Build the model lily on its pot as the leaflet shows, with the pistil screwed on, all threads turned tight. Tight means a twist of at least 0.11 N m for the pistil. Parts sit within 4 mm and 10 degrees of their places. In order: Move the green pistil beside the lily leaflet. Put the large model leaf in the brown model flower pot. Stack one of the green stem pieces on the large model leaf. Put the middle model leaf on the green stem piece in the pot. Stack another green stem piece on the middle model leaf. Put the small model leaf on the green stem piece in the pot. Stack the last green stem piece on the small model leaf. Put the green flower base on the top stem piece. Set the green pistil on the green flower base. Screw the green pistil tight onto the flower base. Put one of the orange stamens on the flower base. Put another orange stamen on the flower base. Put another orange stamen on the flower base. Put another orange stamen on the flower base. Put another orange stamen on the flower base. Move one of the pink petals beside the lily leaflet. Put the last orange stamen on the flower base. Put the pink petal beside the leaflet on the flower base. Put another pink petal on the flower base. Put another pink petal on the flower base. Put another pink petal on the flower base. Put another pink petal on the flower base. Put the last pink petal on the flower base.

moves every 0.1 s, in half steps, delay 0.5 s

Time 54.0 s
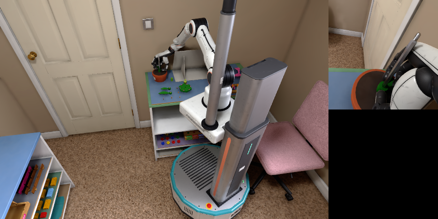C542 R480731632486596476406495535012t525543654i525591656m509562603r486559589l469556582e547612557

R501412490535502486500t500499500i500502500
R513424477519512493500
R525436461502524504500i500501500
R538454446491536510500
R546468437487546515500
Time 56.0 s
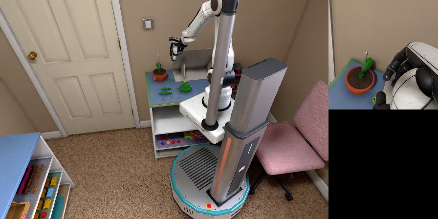C542 R506692604470595502488495599015t524541655i525593656m509562605r486557593l470556585e563566498

R498586526496554502500
R492594530496556499500
R486600533498556496500
R482598535501552493500
R480592534503544494500
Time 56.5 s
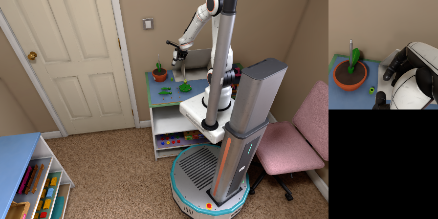C542 R509704605468595505520502598015t524541655i525593656m509562605r486557593l470556585e559568504

R482576529503534497500
R486556522503524497500
R493524510
R499504501503502500500
R501498499501500501500
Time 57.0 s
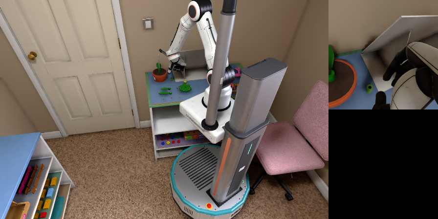C542 R507729614475595517566504575015t524541655i525593656m509562605r486557593l470556585e539583526

hold
hold
R505518512
R510536525500500497500
R510544522
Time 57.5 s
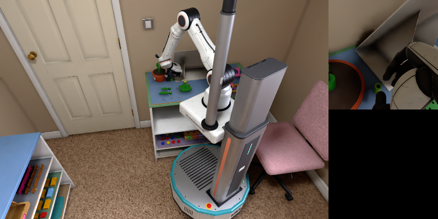C542 R504742619481595523578501562015t524541655i525593656m509562605r486557593l470556585e529595535

R508538512
R504532504
R503524500
R501512499
hold
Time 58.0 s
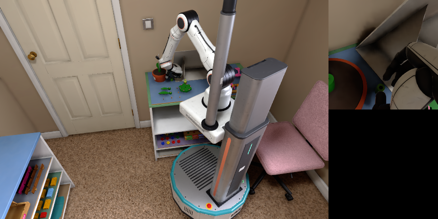C542 R505749623482596523578500562015t524541655i525593656m509562605r486557593l470556585e527601539

hold
R501498499t500503500i500497500
Rt500506500i500495500
Rt500505500
Ri501495500
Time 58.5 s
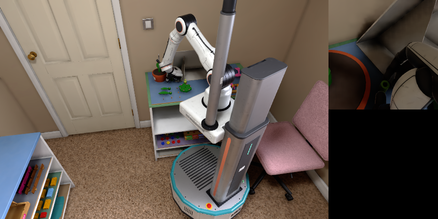C542 R506755624482596523578500562015t524541655i525593656m509562605r486557593l470556585e526605542

Rt500502500i501495500
Ri501495500
Rt500503500i500499500
Rt500500499i500499499
Rt500502498i500497498m500500496r500500496l500500497
Ri500496498l501500496
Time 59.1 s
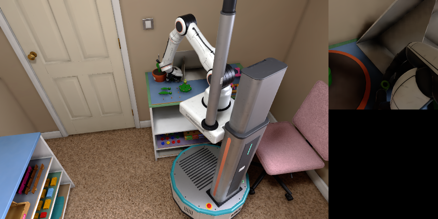C542 R506755624482596523578500562006t525546655i525587657m509562605r486557593l470556585e526605542

R501496499t501504498i501495498m500500495r500500496l501501496
R501486499m500500495r500500496l501501496
R501472499r500501496
R501462499t500504499i500496499m500500496r500501496l500501497
R501462499m500500496r500501496l500501497
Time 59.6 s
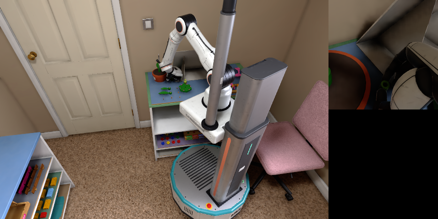C542 R506755624482596523578500562004t524547654i525584656m509562603r486557591l470556583e526605542

R500476500m500500496r500501496l500501497
Rm500500496r500501496l500501497
Rm500501496l500501497
Rr499502498
R504492496
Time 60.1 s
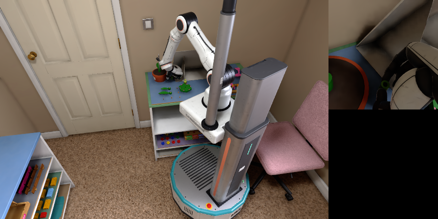C542 R506749624482596523578500562004t525548654i526583656m509562597r486558586l470557578e527601540

R509464484501500501500m500501499r499502499
R514430472503500503500
R518408465504498504500
R519402461506496505500
R518398462503482508500
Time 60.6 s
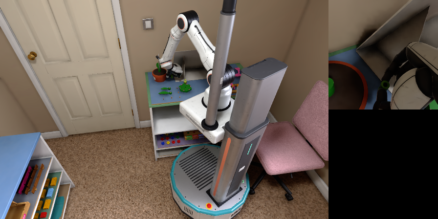C542 R506747624482596523578500562004t524548654i525583657m509563590r486560580l469559573e528599538

R517400467499468513500
R516404471498456517500
R510406474498446517500
R503414476499442516500
R498418479502440513500
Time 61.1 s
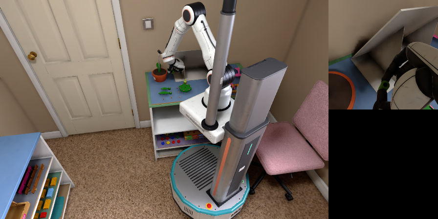C542 R509725616477594527576500565005t524548654i525583657m509564589r485561580l469559573e540580522

R492428485505440510500
R485434492506440508500
R479440500507440507500
R473448506509440505500
R467458516509438502500
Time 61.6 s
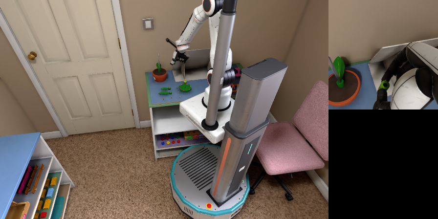C542 R510700608456589510539509592005t524548654i525583657m509564589r485561580l469559573e561568502

R461468522507440501500
R459478528506440500500
R459488530506440497500
R458496535507440495500
R458502538508442497500
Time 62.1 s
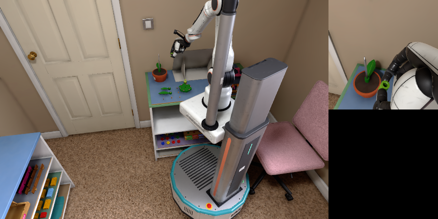C542 R503685606452587489484503599005t524548654i525583657m509564589r485561580l469559573e564567503

R458506540510444495500
R458512543512448495500
R456518549512456495500
R457524553511466497500
R466524550510482501500
